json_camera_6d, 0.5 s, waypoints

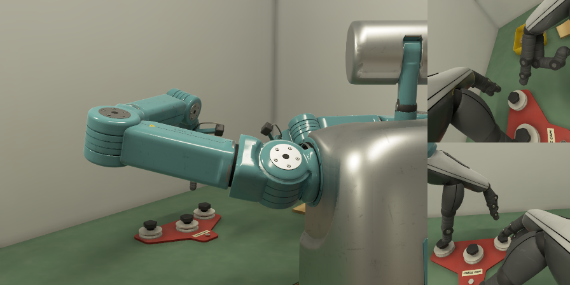R 42 100 1411, -62 79 -3, -33 -22 92, 69, tips 15 -12 123, 16 101 125, 6 44 74. L -40 87 1439, 1 97 23, -14 23 -96, 96, tips 15 12 123, 24 -101 126, 6 -106 126. Base. Camera 550, -1 -97 -23
{"right": {"position": [0.042, 0.100, 1.411], "rotation": [-0.717, -0.576, -0.394, -0.329, -0.219, 0.919], "gripper": 0.069, "thumb": [0.015, -0.012, 0.123], "index": [0.016, 0.101, 0.125], "middle": [0.006, 0.044, 0.074]}, "left": {"position": [-0.040, 0.087, 1.439], "rotation": [0.991, 0.026, -0.134, -0.136, 0.230, -0.964], "gripper": 0.096, "thumb": [0.015, 0.012, 0.123], "index": [0.024, -0.101, 0.126], "middle": [0.006, -0.106, 0.126]}, "base": [0.000, 0.000, 0.000]}

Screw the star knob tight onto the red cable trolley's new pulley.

{"right": {"position": [0.042, 0.100, 1.411], "rotation": [-0.717, -0.576, -0.393, -0.329, -0.219, 0.919], "gripper": 0.070, "thumb": [0.015, -0.012, 0.123], "index": [0.016, 0.106, 0.123], "middle": [0.006, 0.044, 0.074]}, "left": {"position": [-0.040, 0.087, 1.437], "rotation": [0.991, 0.026, -0.134, -0.137, 0.229, -0.964], "gripper": 0.096, "thumb": [0.015, 0.013, 0.123], "index": [0.024, -0.106, 0.124], "middle": [0.006, -0.107, 0.126]}, "base": [0.000, 0.000, 0.000]}
